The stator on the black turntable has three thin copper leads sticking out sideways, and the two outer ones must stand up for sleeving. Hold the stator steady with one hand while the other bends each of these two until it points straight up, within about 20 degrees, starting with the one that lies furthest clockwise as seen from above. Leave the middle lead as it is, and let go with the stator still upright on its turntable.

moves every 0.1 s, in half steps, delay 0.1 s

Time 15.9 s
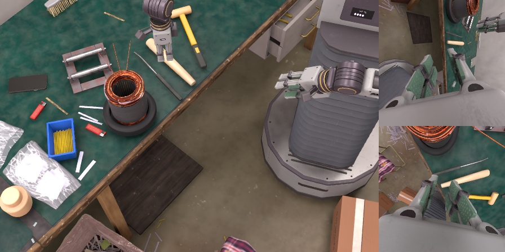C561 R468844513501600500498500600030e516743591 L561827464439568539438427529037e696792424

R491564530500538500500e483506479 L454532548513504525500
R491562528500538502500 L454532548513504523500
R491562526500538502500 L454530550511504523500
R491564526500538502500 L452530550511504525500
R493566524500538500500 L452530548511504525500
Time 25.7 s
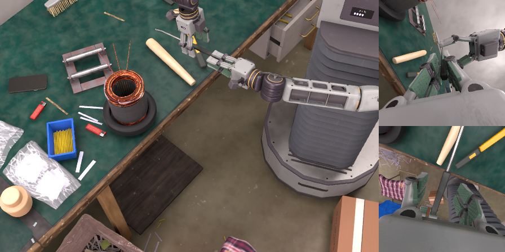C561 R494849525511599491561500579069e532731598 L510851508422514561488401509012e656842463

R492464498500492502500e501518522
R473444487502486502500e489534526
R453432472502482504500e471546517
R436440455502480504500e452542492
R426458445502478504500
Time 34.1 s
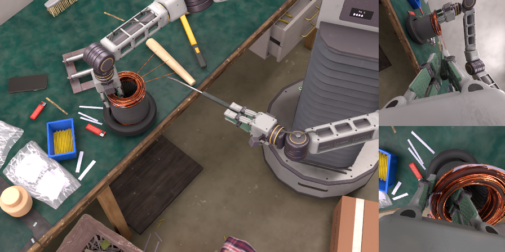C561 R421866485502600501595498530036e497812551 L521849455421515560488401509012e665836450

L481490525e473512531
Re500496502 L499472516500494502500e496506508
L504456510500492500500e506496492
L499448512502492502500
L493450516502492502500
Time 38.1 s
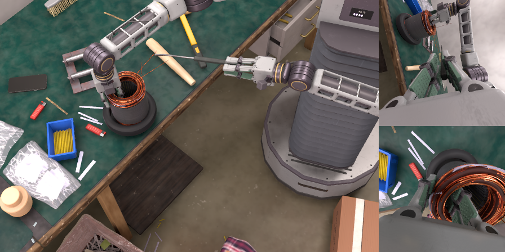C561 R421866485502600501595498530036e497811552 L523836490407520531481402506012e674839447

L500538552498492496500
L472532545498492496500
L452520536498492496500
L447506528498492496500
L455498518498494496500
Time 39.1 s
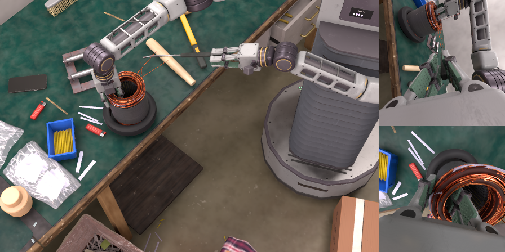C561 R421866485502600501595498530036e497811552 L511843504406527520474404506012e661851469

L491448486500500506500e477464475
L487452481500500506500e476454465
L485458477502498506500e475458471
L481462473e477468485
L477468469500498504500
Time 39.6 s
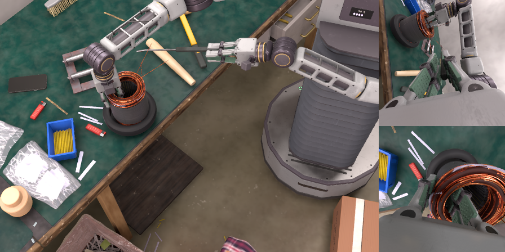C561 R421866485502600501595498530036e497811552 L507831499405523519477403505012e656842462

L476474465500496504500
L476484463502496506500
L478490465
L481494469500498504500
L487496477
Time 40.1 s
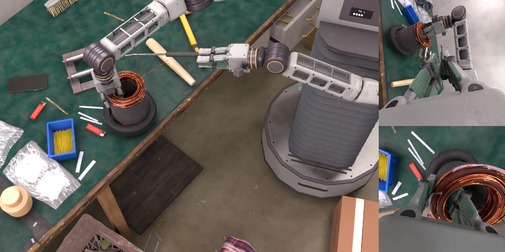C561 R421866485502600501595498530036e497811552 L500827490404520518480402504012e653836460

hold
L502498498
hold
hold
L506496502500498500500
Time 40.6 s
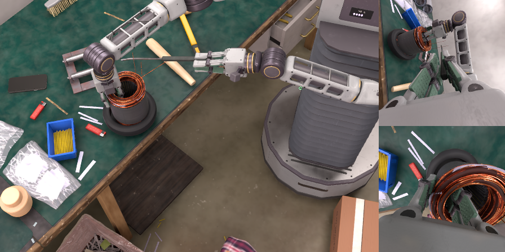C561 R421866485502600501595498530036e497811552 L498827487404520518481402504012e652834459

hold
R508496500498498504500 L508496506500502502500
R508496498498492504500 L515496515500506502500
R510496494498482504500 L523498521500510502500
R512496493498472504500 L527500525502512502500
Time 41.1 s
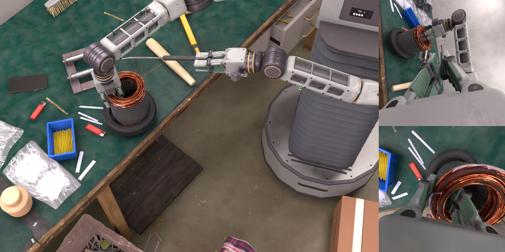C561 R421866484502600501594498534036e497811551 L499827489404519520481402504012e653834458

R512496491498464504500 L529502531502514502500
R515496489498462504500 L529502531500514502500
R514496491498464504500 L529502531500516502500
R514496491498464504500 L527502531500516502500e503468474
R516496491498464502500 L527504531502514502500e501468476
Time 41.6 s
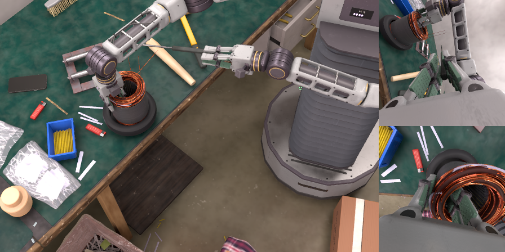C561 R423866482501600501579498561036e497811551 L505828495407518531483402506012e656830452

R516496493498464502500 L525506533502514502500e499464476
R516496493496464502500 L525510531500514500500e497458476
R516496495496464502500 L525512531500514500500e495462482
R516496495496464502500 L523514531500514502500
R516496497496464502500 L519520531500514502500
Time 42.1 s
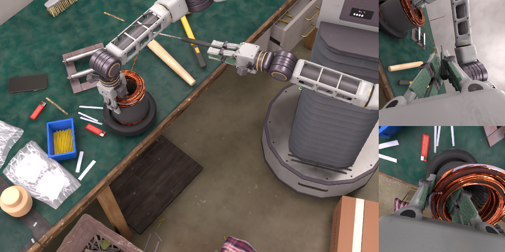C561 R426866479500600501553499585036e497811552 L511831503412517543485401507012e658823446

R518496497496462500500 L515528529502514502500
R518496497496464500500 L511536525502514502500
R516496499496466500500 L503546514502512502500
R516496499496468500500 L494554504502512502500
R514496501498472500500 L488550495500510502500
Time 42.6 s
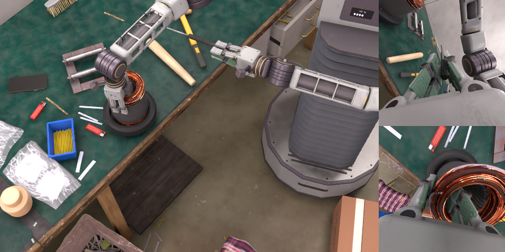C561 R430866478500600501519499598036e497810554 L513841509418516555487401508012e659836454

R512496501498480500500 L488538491500508502500
R508496500498490500500 L494522494500504502500
R504496502498496500500
R504496502
hold
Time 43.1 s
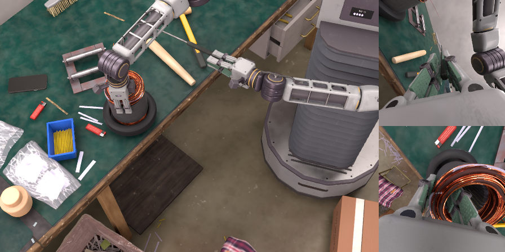C561 R432866478499600501502499600036e496810556 L510851508422514560488401508012e657844464

hold
L502496502
R504496500496500500533
hold
hold
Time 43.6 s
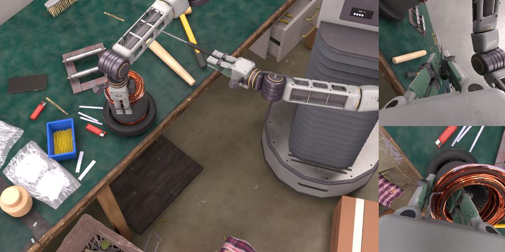C561 R432866477499600500502500600055e496809556 L510851508421514560488401508012e657843464

R502494504
hold
R504494502
R504488502
R504470502
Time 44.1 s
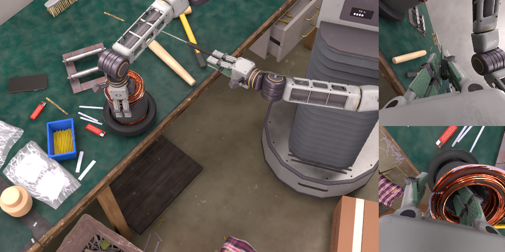C561 R432866478500600499502501600069e496809556 L510851508421514560488401508012e657843464

R504450502
R508422502
R516402503500502500500
R540402504500508498500e493466512
R562418507498512496500
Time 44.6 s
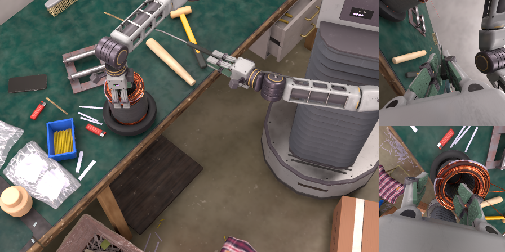C561 R434849478499600499503501600069e495805558 L510851508421514560488401508012e657843464

R569440515498514496500e498442548
R565462521498514496500e502424552
R561470521498514496500e504410546
R561476525498514496500e512408543
R559482533498516496500e518422543
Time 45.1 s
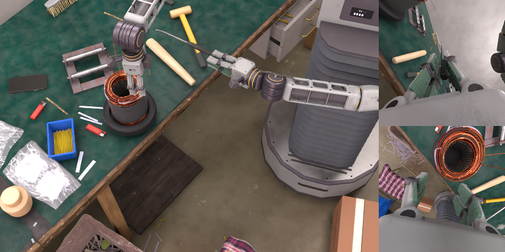C561 R450836481502600499516501599069e496784571 L510851508421514560488401508012e657844464

R556486539498516494500e522438543
R558488545496516494465e526440543
R564490553496520494500
R569492563496522494500 L504496502
R575492573498524494500
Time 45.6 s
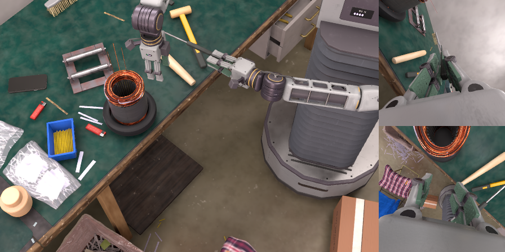C561 R466834493505600496532502595044e503762584 L510851508422514560488401508012e657843464

R577492577498526494500
R577496579498526492500
R574502583496526492500
R568512583496524494500
R560520581498522494500
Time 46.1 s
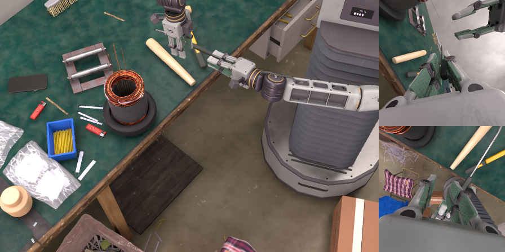C561 R487835516509599492555502584034e526744605 L511851508421514560488401508012e657843464

R545526566500516494500
R530524547500510496500
R517514525
hold
hold
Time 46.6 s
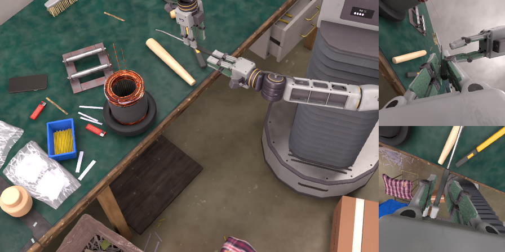C561 R494840526511599490562501579034e534741610 L511851508421514560488401508012e657843464

hold
R506510502
R508522502
R508530502
R506532500
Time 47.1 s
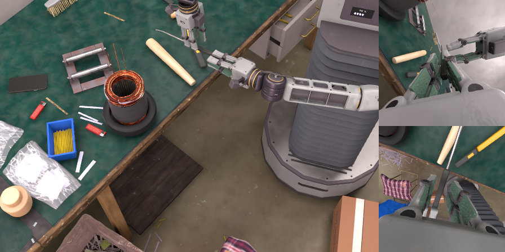C561 R494844526511599491562501579034e533741609 L511851508421514560488401508012e657843464

R506526498
R506516498
R506506502
R504500502
hold
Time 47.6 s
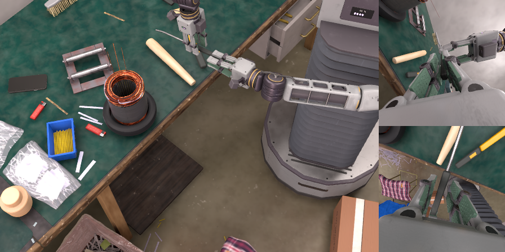C561 R495850526511599491562501579034e531742608 L511851508421514560488401508012e657843464

R502496500500500500466
hold
hold
hold
hold
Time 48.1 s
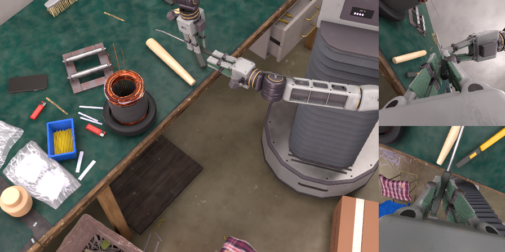C561 R495850525511599491562500579015e530742608 L510851508421514560488401508012e657843464

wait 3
L502496502500500500540
R502498502 L502496500500500500540
L502496500500500500540
L504498500500500500537
hold
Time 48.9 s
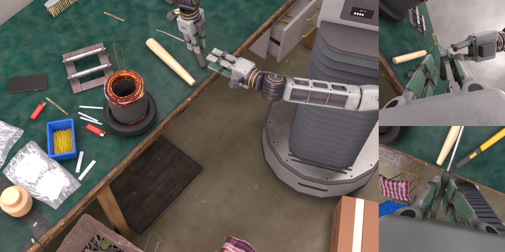C561 R495850526511599491562500579015e530742608 L510851508421515560488401508052e657843464

hold
hold
R502496504 L504496500
R494498508500502502500 L512494495
R481502513500504502500 L525490485
R463516520502506502500 L539488472
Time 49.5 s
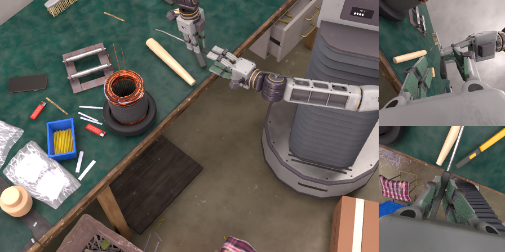C561 R494850526510599491562501578015e531742608 L511851507421515560488401508060e657843463

R441536523504508504500 L554484456
R429554519506510504500 L560480449
R428564507506510506500 L562478447
R434572499506512506500 L560478447e554496464
R440576493504512508500 L561476445e552494466
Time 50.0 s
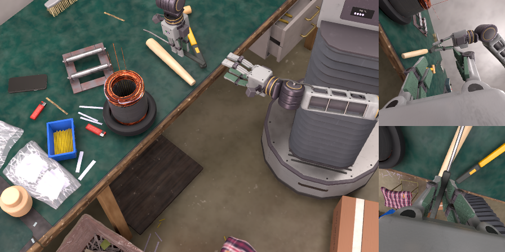C561 R478862530508600494568499573015e521746602 L525847495421515560488401509060e671844454

R450580490504510508500 L558474447
R456584488506510506500 L558472447
R463588486506512506500 L552474450
R471590487504512506500 L540480460
R480578491502510506500 L525486477
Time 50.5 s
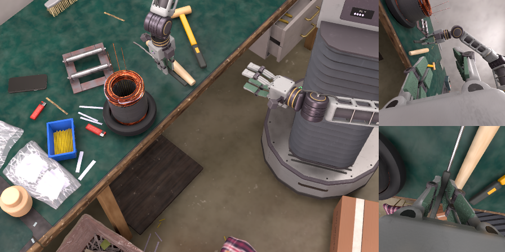C561 R464885527503600498575499566015e507761590 L539841481421515560488401509060e686842446

R492560498502506506500 L512492493
R498538500502504504500
R502520500
R502508500
R502502500
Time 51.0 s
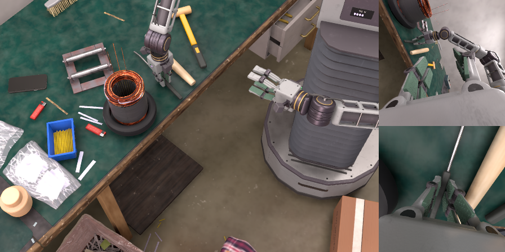C561 R461900526500600500579500561015e501770584 L542840477421515560488401508060e688842445

R504500500
hold
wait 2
L502498500
L500498500
L500498500
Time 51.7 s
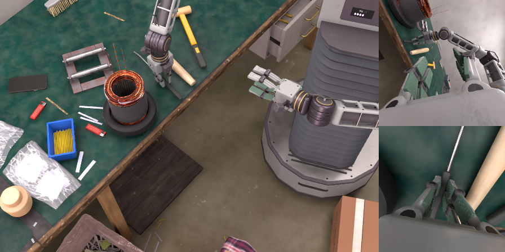C561 R461901526499600500579500561015e501770584 L542840477421515560488401508060e688842445

hold
hold
hold
R504500500500500500515
hold
R504498500
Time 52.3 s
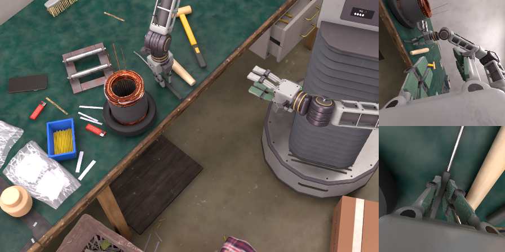C561 R461901526499600500579500561018e501771584 L542840477421514560488401508060e688842445

R506494500
R506474500
R506450500
R512424499
R522406493500500500530
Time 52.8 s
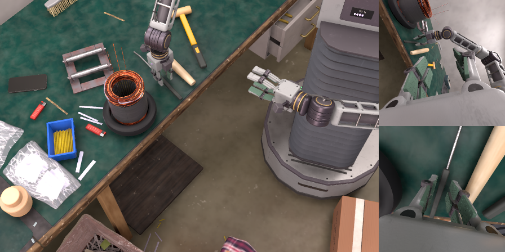C561 R462894525499600500579500561030e502767585 L542840477421515560488401508060e688842445

R532400489e531456533
R541402488e533458533
R549408486
R553414484
R549432484
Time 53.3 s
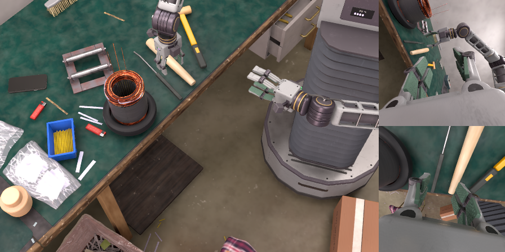C561 R472869522499600501579501561060e511754594 L542840477421514560488401508060e688842445

R539452488
R522474495
hold
hold
hold
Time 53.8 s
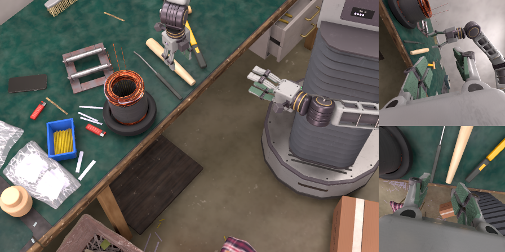C561 R478861520499600501579500562060e516749597 L542840477421515560488401508060e688842445

hold
hold
hold
hold
hold
